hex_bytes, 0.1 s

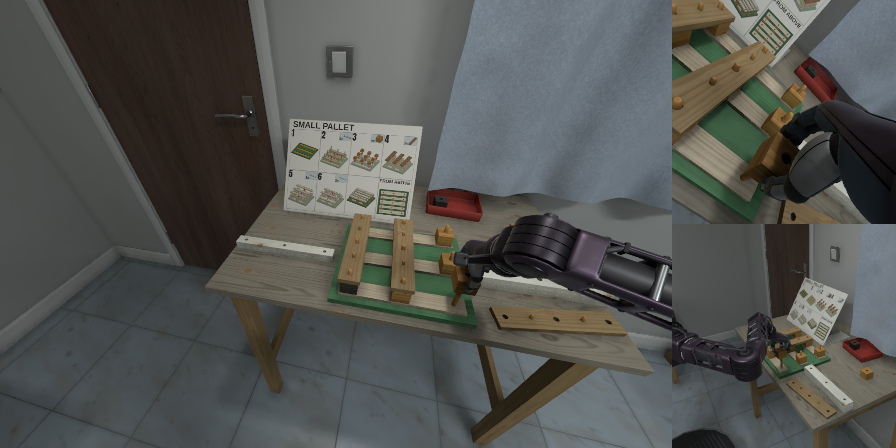R 254 389 326, -1 100 0, 20 0 98, 35, tips 13 15 104, 20 62 105, 5 62 105, -8 34 48, -18 34 44. Base. Camera 486, 0 61 79, 100 0 0

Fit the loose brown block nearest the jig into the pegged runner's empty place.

7FB808814800800800BFA800800800800800800800800800800800800800800800800800800
